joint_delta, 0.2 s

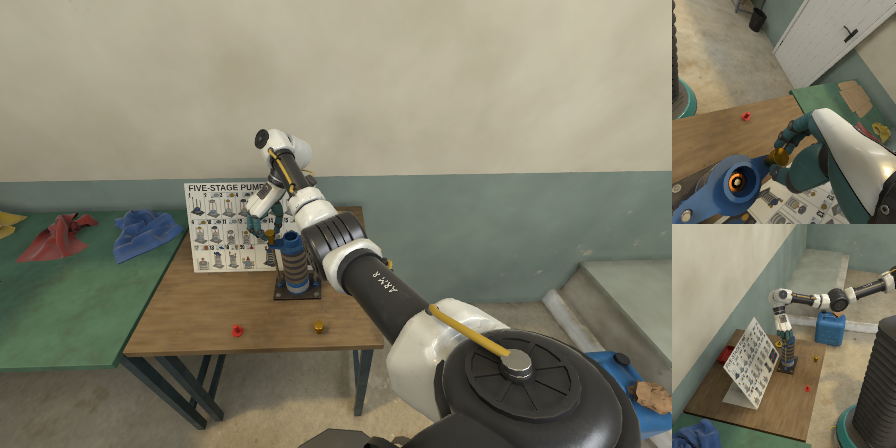R joints 63 17 43 47 -108 -86, 591 -298 244, 0 0 -100, 9 100 0, 20, tips 16 29 124, 24 63 126, 6 63 125, -10 43 56, -22 42 51. Torso joints 444. Base. Head -42 41. Camera 56 -61 756, 56 -50 -65, -67 -75 0

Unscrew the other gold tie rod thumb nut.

R417517652531534662502t501498500i500502500m500502500r500500500l501500500 B500500500
